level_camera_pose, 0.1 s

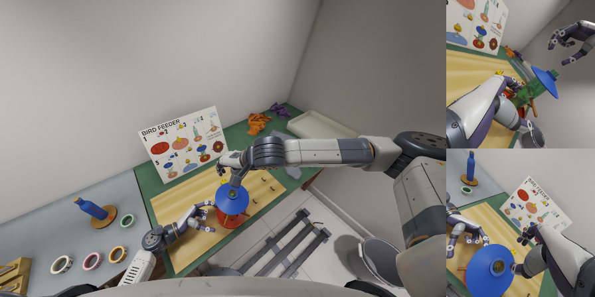R 20 466 293, -1 100 -2, -73 0 68, 49, tips 15 15 124, 23 79 125, 6 78 125, -10 41 63, -22 40 58. L -40 619 206, 99 10 -7, -7 -1 -100, 78, tips 16 0 125, 24 -93 125, 7 -93 125, -10 -40 66, -22 -39 59. Base. Head -1 47. Camera 732, 0 73 68, 100 0 0
R505617323499600498427500568049t500500500i500500500m500500500r500500500l500500500 L490655301599510493493499400078t500500500i500500500m500500500r500500500l500500500 B500500500 E500500

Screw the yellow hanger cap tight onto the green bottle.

R503618330499600499449500586049r500500501 L490655302599510493493499400079i500501500m500501500l501500499 E501500
